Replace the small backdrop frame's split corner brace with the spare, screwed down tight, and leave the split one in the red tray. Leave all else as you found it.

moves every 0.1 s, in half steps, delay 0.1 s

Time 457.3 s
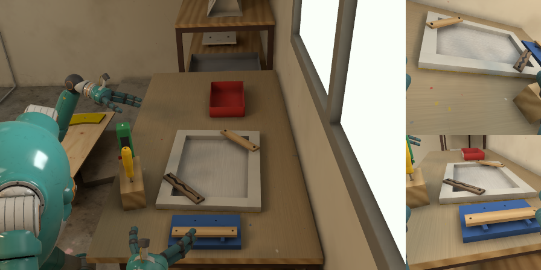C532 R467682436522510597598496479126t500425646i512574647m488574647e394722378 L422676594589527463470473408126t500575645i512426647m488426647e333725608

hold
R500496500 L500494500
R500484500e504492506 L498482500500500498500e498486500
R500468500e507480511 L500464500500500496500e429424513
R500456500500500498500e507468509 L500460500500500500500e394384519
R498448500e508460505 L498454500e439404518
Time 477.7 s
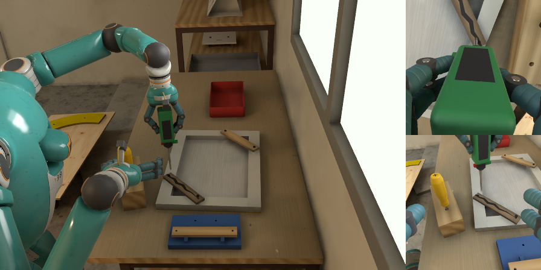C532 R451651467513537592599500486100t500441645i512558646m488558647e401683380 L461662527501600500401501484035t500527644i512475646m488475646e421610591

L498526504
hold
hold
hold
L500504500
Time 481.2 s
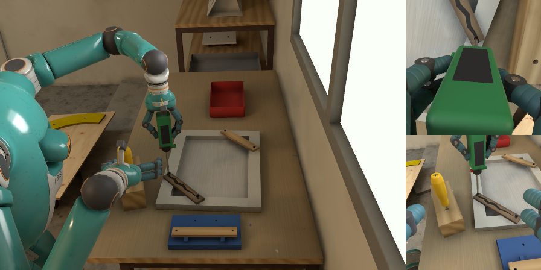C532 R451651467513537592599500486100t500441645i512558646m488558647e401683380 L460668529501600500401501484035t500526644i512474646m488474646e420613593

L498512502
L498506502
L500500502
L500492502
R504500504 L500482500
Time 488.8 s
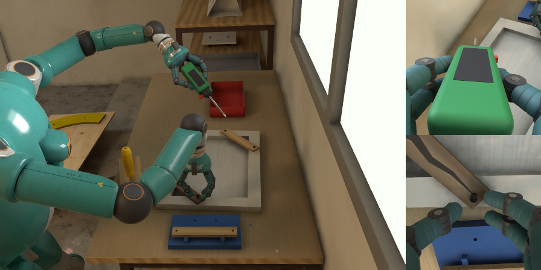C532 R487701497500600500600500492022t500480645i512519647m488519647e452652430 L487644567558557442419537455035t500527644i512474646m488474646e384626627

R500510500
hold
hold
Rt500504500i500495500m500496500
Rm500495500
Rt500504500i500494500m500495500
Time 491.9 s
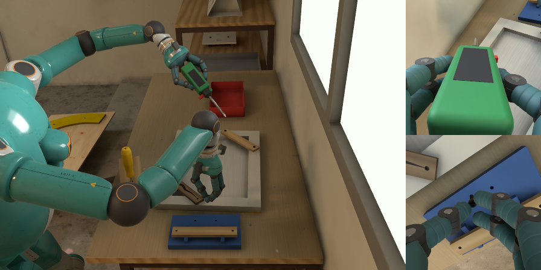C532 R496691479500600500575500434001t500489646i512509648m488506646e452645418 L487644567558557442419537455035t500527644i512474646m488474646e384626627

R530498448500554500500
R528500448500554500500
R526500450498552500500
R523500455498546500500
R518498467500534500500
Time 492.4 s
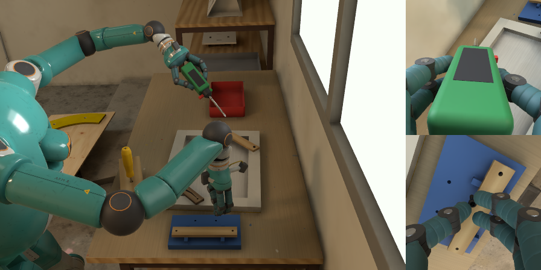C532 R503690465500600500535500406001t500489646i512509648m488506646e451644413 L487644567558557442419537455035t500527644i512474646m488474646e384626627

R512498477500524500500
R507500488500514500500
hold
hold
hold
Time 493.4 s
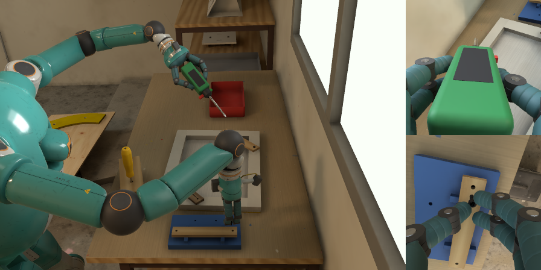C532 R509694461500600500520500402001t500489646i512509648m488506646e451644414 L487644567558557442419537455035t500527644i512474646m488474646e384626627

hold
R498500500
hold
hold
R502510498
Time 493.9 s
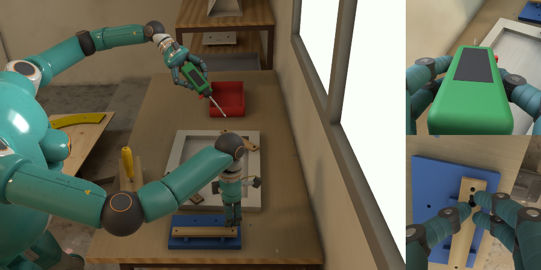C532 R509695461500600500520500402001t500489646i512509648m488506646e451645414 L487644567558557442419537455035t500527644i512474646m488474646e384626627

R504520498
R502522498
R500518498
R500518500
R500516500
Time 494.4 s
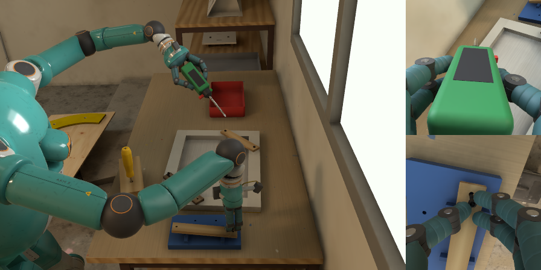C532 R510699461500600500520500402001t500489646i512509648m488506646e451647414 L487644567558557442419537455035t500527644i512474646m488474646e384626627

R500510500
hold
hold
hold
Rt500501500i500497499
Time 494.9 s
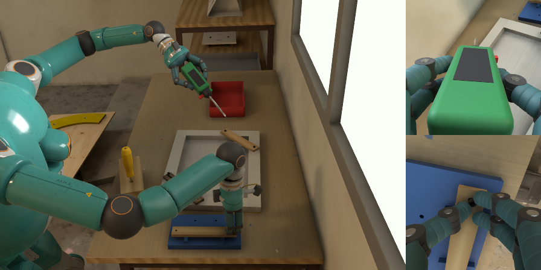C532 R510701461500600500520500402001t500489646i512509648m488506646e450648415 L487644567558557442419537455035t500527644i512474646m488474646e384626627

Rt500499500i500499500
Rt500499500i500502500m500502500
Rt500497500i500503500m500503500
Rt500496500i500504500m500505500
Rt500492499i500509499m500509500
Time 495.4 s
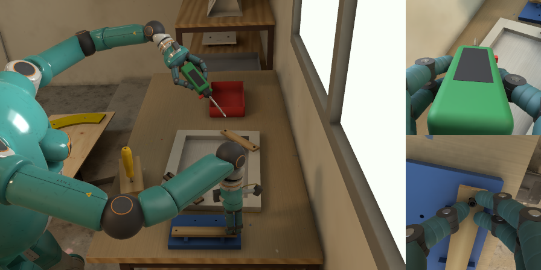C532 R510701461500600500520500402007t500486646i512511648m488509646e450648415 L487644567558557442419537455035t500527644i512474646m488474646e384626627

Rt500494500i500509499m500510501
Rt500496500
Ri500503499
Rm500502500
R498486502
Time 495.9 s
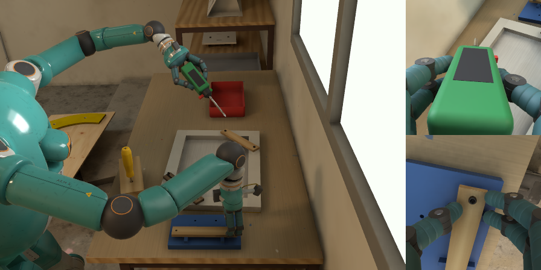C532 R510701461500600500520500402021t500480646i512519646m488518647e450648415 L487644567558557442419537455035t500527644i512474646m488474646e384626627

R496460504
R482452523e504490502
R460468555
R440486582
R433490594
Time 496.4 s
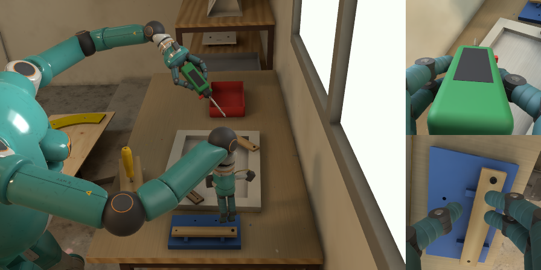C532 R502693471500600500520500402022t500480646i512519646m488519646e451647417 L487644567558557442419537455035t500527644i512474646m488474646e384626627

R429494597
R429496597e509496545
R429496595e511494549
R429496595e508498557
R429498595e508490563
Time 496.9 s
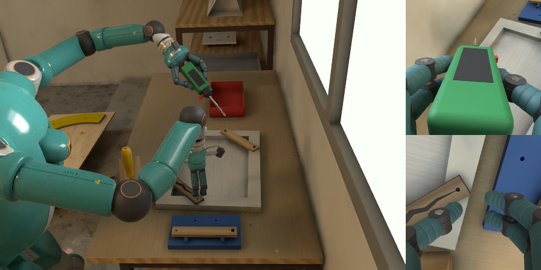C532 R483692497500600500520500402022t500480646i512519646m488519646e454648430 L487644567558557442419537455035t500527644i512474646m488474646e384626627

R431492595e505484569
R429496593500500502500e501494574
R431498595
R440502586
R451512567
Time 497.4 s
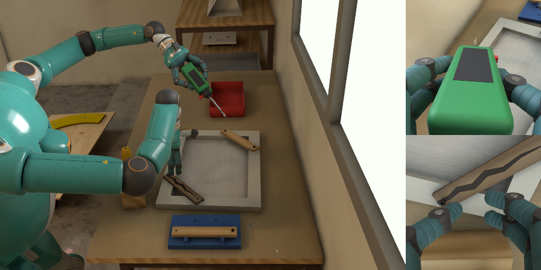C532 R467691521500600499520499402022t500480646i512519646m488519646e454646446 L487644567558557442419537455035t500527644i512474646m488474646e384626627

R469526540
R487536517
R498532502
R500516498
hold
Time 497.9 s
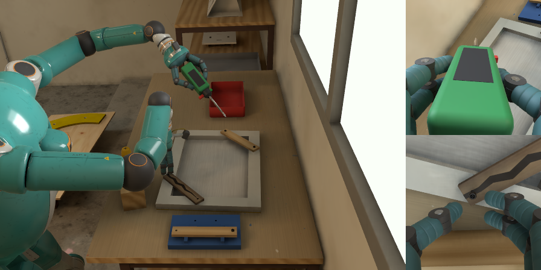C532 R461698528500600500520500402022t500480646i512519646m488519646e452649454 L487644567558557442419537455035t500527644i512474646m488474646e384626627

hold
R500508500
R502516502
R500520502
R500516500
hold
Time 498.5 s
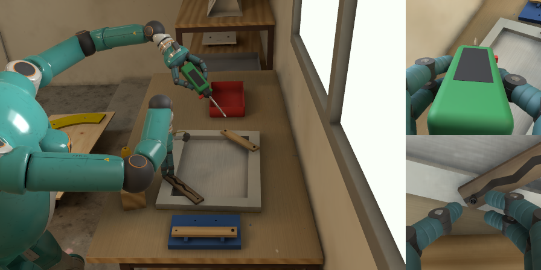C532 R462702528500600500520500402022t500480646i512519646m488519646e451651454 L487644567558557442419537455035t500527644i512474646m488474646e384626627

R500502500
Rt500505500i500496500m500496500
Rt500506500
Ri500496500m500495500
Rt500506500i500496500m500495500
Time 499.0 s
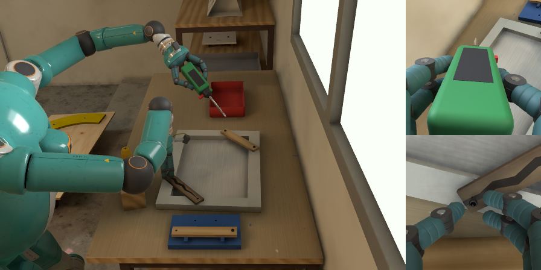C532 R462702528500600500520500402014t500485646i512516646m488516646e451651454 L487644567558557442419537455035t500527644i512474646m488474646e384626627

Rt500506500i500496500m500495500
Rt500506500i500496500m500495500
Rt500506500i500496500m500495500
Rt500500499i500496500m500495500
Ri500495500m500495500
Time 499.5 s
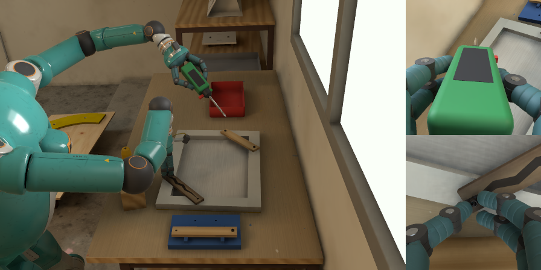C532 R461702528500600500520500402002t500491646i512511647m488509647e451651454 L487644567558557442419537455035t500527644i512474646m488474646e384626627

Rt500505498i500499499m500499499
hold
hold
R502494498t500504499
R502486498
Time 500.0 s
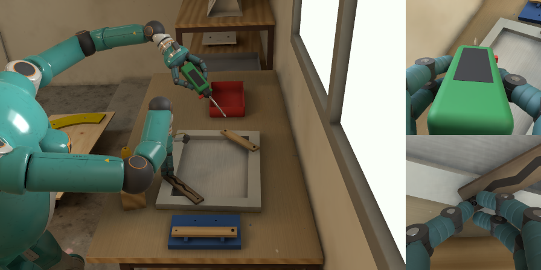C532 R461702528500600500520500402000t500492646i512511646m488507646e451651454 L487644567558557442419537455035t500527644i512474646m488474646e384626627

R502480498
R500478498i500499500
R498466498
R501456492
R507462462
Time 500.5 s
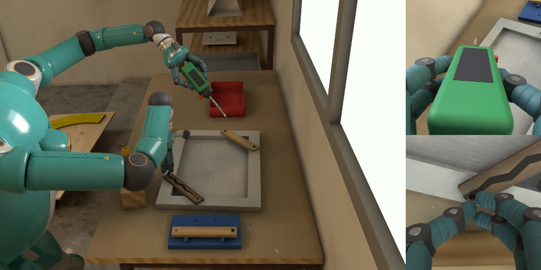C532 R462695528500600500520500402000t500495645i512510646m488507646e452646454 L487644567558557442419537455035t500527644i512474646m488474646e384626627

R509476428e515480429
R513488403e513482403
R514494389
R514498385
R516498385
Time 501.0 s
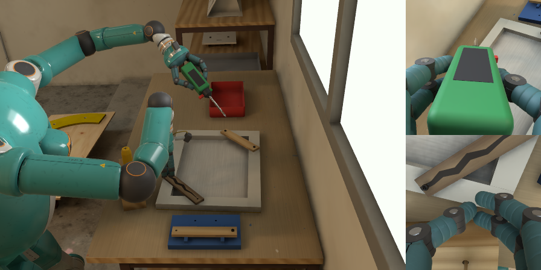C532 R465690505500600500520500402000t500495645i512510646m488507646e454643428 L487644567558557442419537455035t500527644i512474646m488474646e384626627

R516498385
R516498383
R516498387
R513498393
R512504413
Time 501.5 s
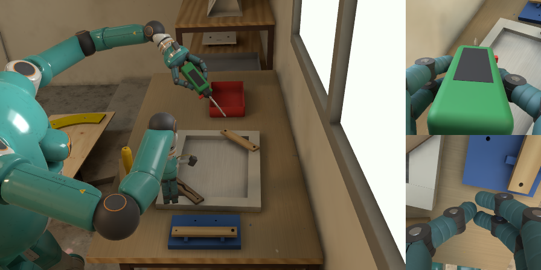C532 R469690477500600500520500402000t500495645i512510646m488507646e449641405 L487644567558557442419537455035t500527644i512474646m488474646e384626627

R508512438
R504524466
R501528488
R500520500
hold
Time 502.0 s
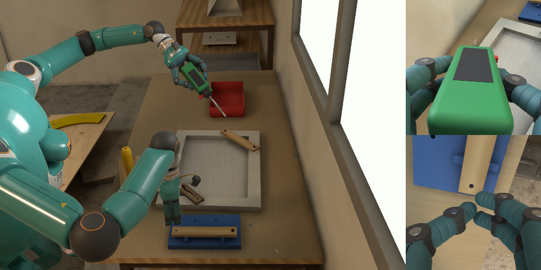C532 R470695463500600500520500402000t500495645i512510646m488507646e442641393 L487644567558557442419537455035t500527644i512474646m488474646e384626627

R500502500
hold
R500500504
R496498532t500497500i500502500m500503500
R490496561t500490501i500506501m500508501
R486494589t500486501i500508501m500511501
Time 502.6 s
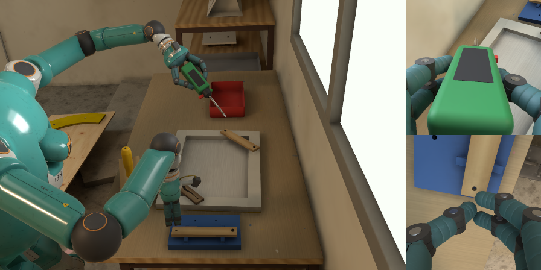C532 R470695467500600500520500402000t500493645i512511646m488508646e445643399 L487644567558557443419537455035t500527644i512474646m488474646e384626627

R487492607i500507501m500509501
R484490617t500493500
R482492619i500502500
R484492619
R484492619
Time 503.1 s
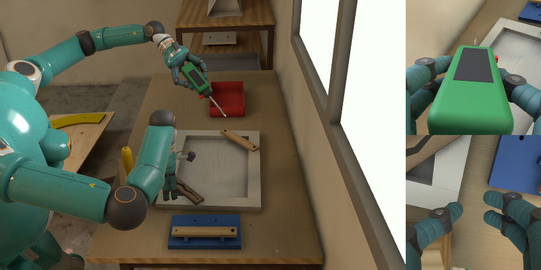C532 R466693497500600499520499402021t500480646i512519647m488518647e454645427 L487644567558557443419537455035t500527644i512474646m488474646e384626627

R484492619
R482496615
R485506593
R490520563
R496532534502500500500
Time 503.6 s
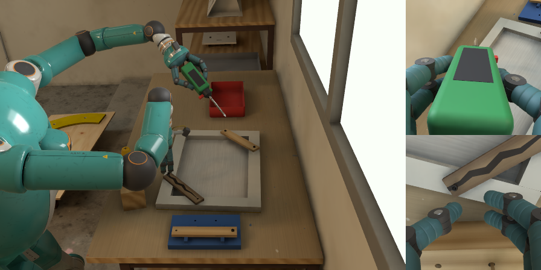C532 R462692524500600499520499402022t500480646i512519647m488518647e454644450 L487644568558557443419537455035t500527644i512474646m488474646e384626627

R499536510
R500526498
hold
hold
hold
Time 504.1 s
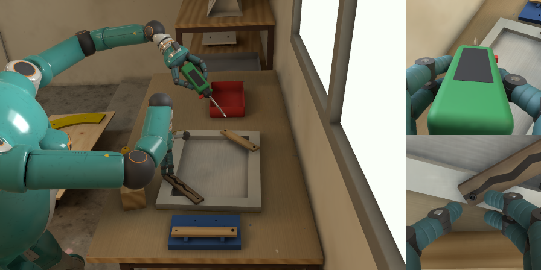C532 R462699528500600500520500402022t500480646i512519647m488519647e452647454 L487644567558557442419537455035t500527644i512474646m488474646e384626627

R500508500
R500516500
R498520500
R498516500
R500510500
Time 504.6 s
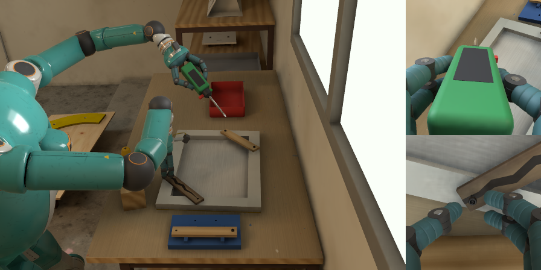C532 R461702528500600500520500402022t500480646i512519647m488519647e452648454 L487644567558557442419537455035t500527644i512474646m488474646e384626627

hold
hold
Rt500505500i500495500m500495500
Ri500494500m500494500
Rt500506500i500494500m500494500
Rt500505500i500494500m500494500
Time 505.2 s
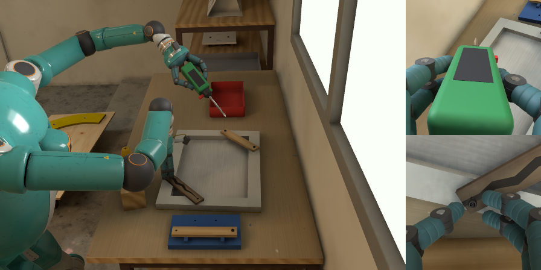C532 R462703528500600500520500402014t500484646i512515647m488514647e452649454 L487644567558557442419537455035t500527644i512474646m488474646e384626627

Rt500505500i500494500m500494500
Rt500505500i500494500m500494500
Rt500505500i500494500m500494500
Rt500502499i500497499m500498499
hold
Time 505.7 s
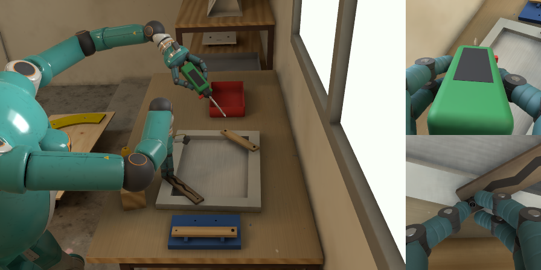C532 R462703528500600500520500402002t500489646i512509648m488507647e452649454 L487644567558557442419537455035t500527644i512474646m488474646e384626627

Rt500502498
hold
hold
hold
R500494500
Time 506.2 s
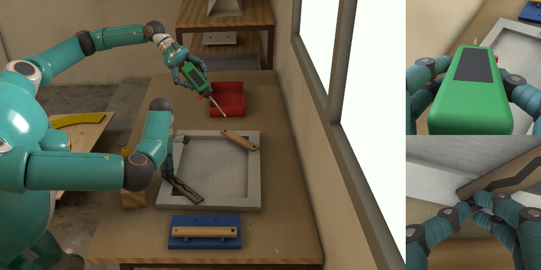C532 R462703528500600500520500402001t500489645i512509647m488506646e452649454 L487644567558557442419537455035t500527644i512474646m488474646e384626627

R500488500
R500486500
R498486500
R498484500
R500482500
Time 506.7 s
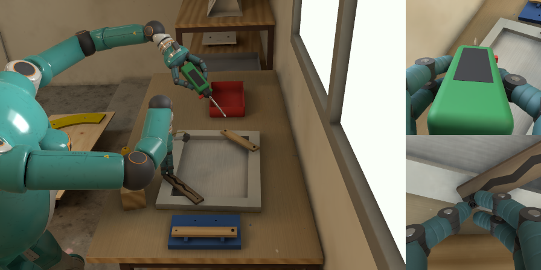C532 R461700528500600500520500402001t500489645i512509647m488507646e452647454 L487644567558557442419537455035t500527644i512474646m488474646e384626627

R502488500
hold
hold
hold
R500476496
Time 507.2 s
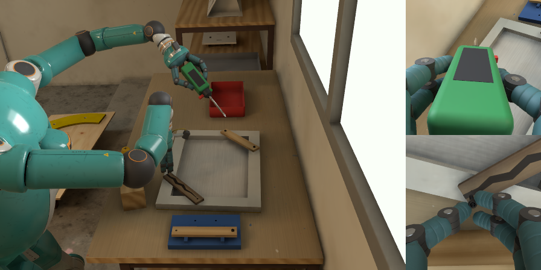C532 R462698528500600500520500402001t500489645i512509647m488507646e452646454 L487644567558557442419537455035t500527644i512474646m488474646e384626627

R501454486
R507460454
R510482418
R513494397
R514498389t500501500i500496498
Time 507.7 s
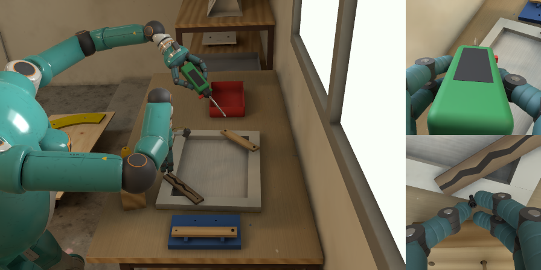C532 R464690513500600500520500402001t500489645i512509647m488507646e455643439 L487644567558557442419537455035t500527644i512474646m488474646e384626627

R516498387e494506391
R516498387
R514498387
R516496387
R516498391
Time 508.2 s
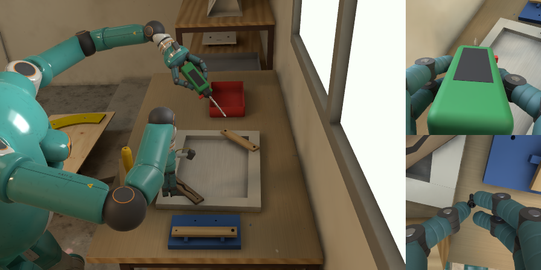C532 R467690486500600500520500402002t500489646i512508647m488507646e452643415 L487644567558557442419537455035t500527644i512474646m488474646e384626627

R513500397
R512506417
R508514442
R504522470
R501528490i500498499
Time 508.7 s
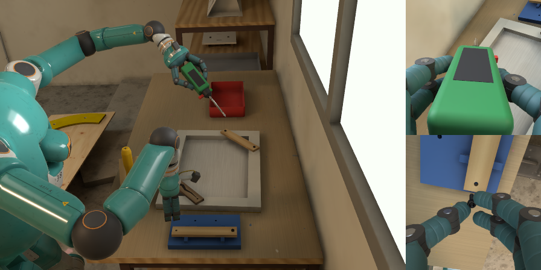C532 R470693463499600500520500402002t500489646i512508647m488507646e443640394 L487644567558557442419537455035t500527644i512474646m488474646e384626627

R500520498
R500506500500500498500
R500500500
hold
R500502500
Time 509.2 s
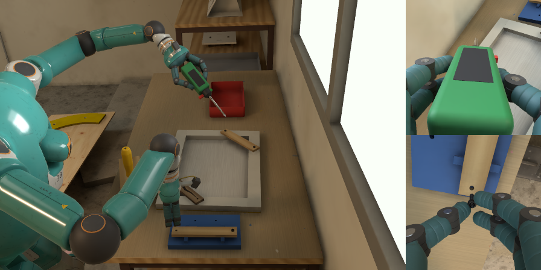C532 R470695463500600500520500402002t500489646i512509647m488507646e442642393 L487644567558557442419537455035t500527644i512474646m488474646e384626627

R504510502
R506518502
R504520500
R502518500
R500516500
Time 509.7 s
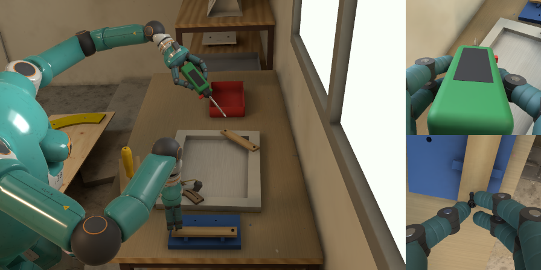C532 R471699463500600500520500402002t500489646i512509647m488507646e442644394 L487644567558557442419537455035t500527644i512474646m488474646e384626627

R500514500
R500508500
hold
hold
R498500500i500498499
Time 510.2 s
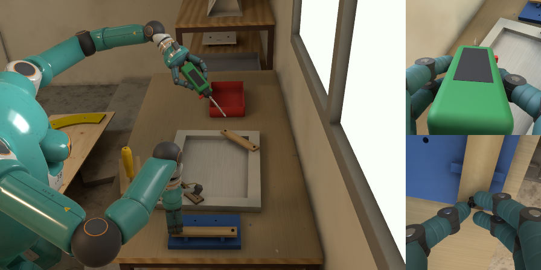C532 R471701463500600500520500402002t500489646i512509647m488507646e442645394 L487644567558557442419537455035t500527644i512474646m488474646e384626627

Rt500501500i500499500
R500500500t500499500i500501500m500501500
Rt500498500i500502500m500503500
Rt500496500i500504500m500504500
Rt500495500i500505500m500505500
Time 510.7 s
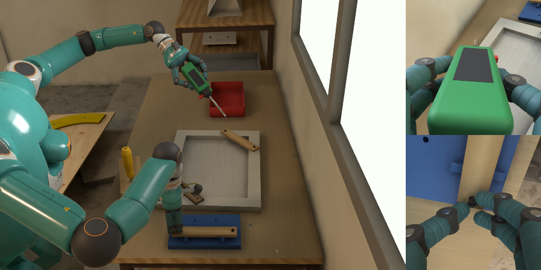C532 R471701463500600500520500402006t500487646i512511647m488509646e442645394 L487644567558557442419537455035t500527644i512474646m488474646e384626627

Rt500493500i500508500m500510501
hold
hold
Rm500503500
R500496500t500497500i500503500m500504500
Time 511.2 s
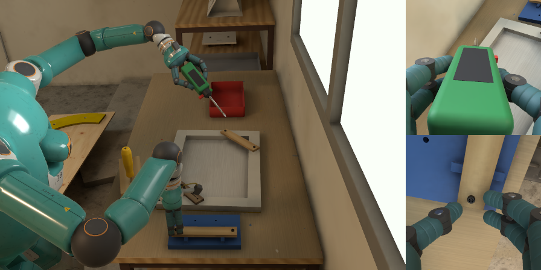C532 R471701463500600500520500402021t500480646i512518647m488518647e442645394 L487644567558557442419537455035t500527644i512474646m488474646e384626627

R500474502500502500500t500489500i500511500m500511500
R501452510500506500500t500490500
R504458534500522500500
R504480560498538502500
R505494577498548502500
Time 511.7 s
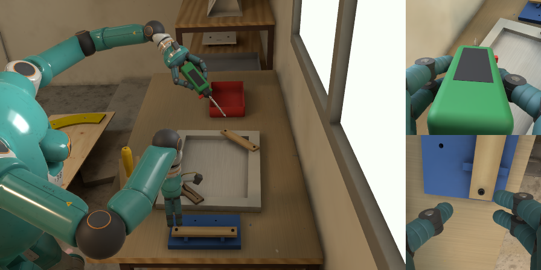C532 R472694468500600500509500400042t500470646i512529647m488529647e444642397 L487644567558557443419537455035t500527644i512474646m488474646e384626627

R506498583500550500500
R506498581500552500500
R506498581500552500500
R506498583500552500500
R506500583500552500500
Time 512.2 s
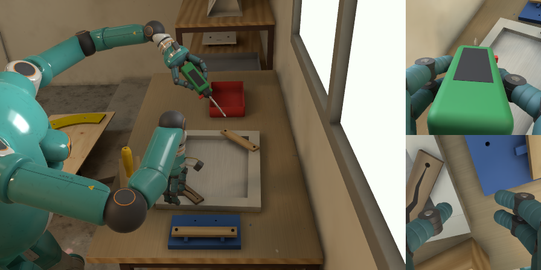C532 R474693492500600500458500409043t500469646i512529647m488529647e453646421 L487644567558557443419537455035t500527644i512474646m488474646e384626627

R506500581498552500500
R507500579498550500500
R505506571500544500500
R502514554502534500500
R502526530500520498500
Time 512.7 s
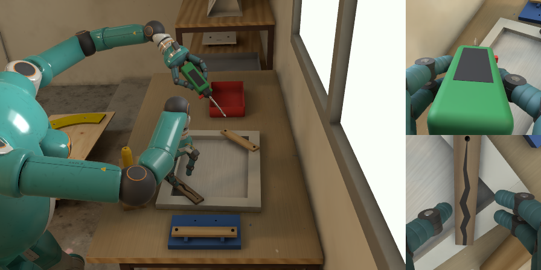C532 R475694512499600500424499435043t500469646i512529647m488529647e454647440 L487644567558557443419537455035t500527644i512474646m488474646e384626627

R501534510500508498500
R500524502
R500508500
hold
hold
R500516496
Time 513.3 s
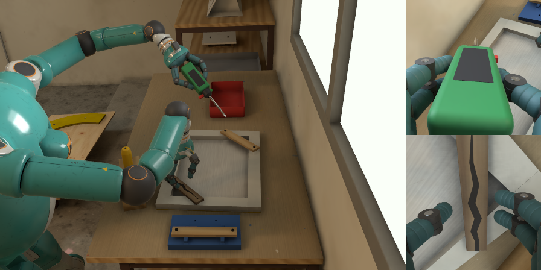C532 R475699513500600500422500437043t500469646i512529647m488529647e453649442 L487644567558557442419537455035t500527644i512474646m488474646e384626627

R500532494500502500500
R498536496
R498526500
R500514500
hold
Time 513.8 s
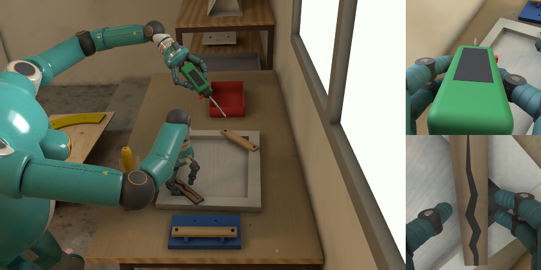C532 R475706513500600500422500438042t500469646i512529647m488529647e453652441 L487644567558557442419537455035t500527644i512474646m488474646e384626627

Ri500501500
R500502498t500505500i500496500m500495500
Rt500506500i500495500m500494500
Rm500494499
Rt500506499i500495500m500494499
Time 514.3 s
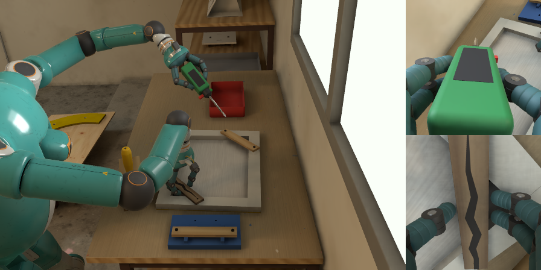C532 R475706512500600500421500438033t500475646i512524647m488524647e452652441 L487644567558557442419537455035t500527644i512474646m488474646e384626627

Rt500506500i500495500m500494500
Rt500501500i500495500m500499500
Rt500504499i500498499m500498499
Rt500511496i500494497m500493497
Rt500517493i500489496m500488496
Ri500488496
